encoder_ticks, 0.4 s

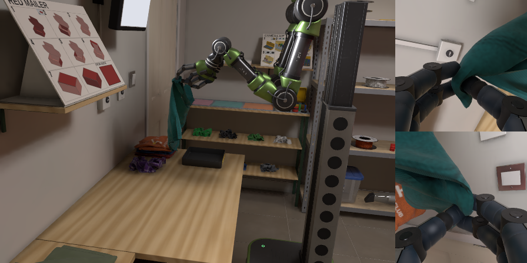R joints -17 7 115 3 -100 16, 621 -69 412, 87 13 -47, 48 -9 87, 0, tips 0 -4 145, 12 7 148, -12 0 145. L joints 1 4 129 9 -104 12, 606 216 475, 93 1 -38, -36 -23 -90, 0, tips 0 5 145, 12 -9 146, -12 -8 147. Torso joints 829. Base. Camera 251 1793 678, 16 -95 -27, -98 -18 4
1852,2133,3362,2078,912,2227,0,0,-4,145,12,7,148,-12,0,145,2065,2094,3510,2151,868,2180,0,0,5,145,12,-9,146,-12,-8,147,829,0,0,2048

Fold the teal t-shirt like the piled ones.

1838,2133,3420,1968,892,2212,0,0,19,132,12,-15,137,-12,-12,138,2033,2097,3481,2050,885,2084,0,0,-18,132,12,6,139,-12,11,137,829,0,0,2048
